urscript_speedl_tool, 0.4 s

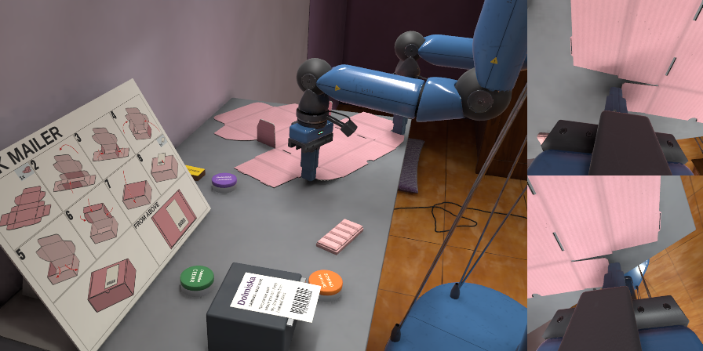R 368 554 1293, 1 100 1, 71 -1 70, 0. L 105 552 1033, -1 100 -1, 70 1 71, 0. Base. Camera 575, 0 47 88, 100 -1 0

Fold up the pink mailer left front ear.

speedl(in_tool([0.001, -0.038, -0.072, 0.00, 0.00, 0.00]), a=5) # right
rq_move(255) # right
speedl(in_tool([0.000, 0.037, -0.072, 0.00, 0.00, 0.00]), a=5) # left
rq_move(255) # left
set_base([0.000, 0.000, 0.000])
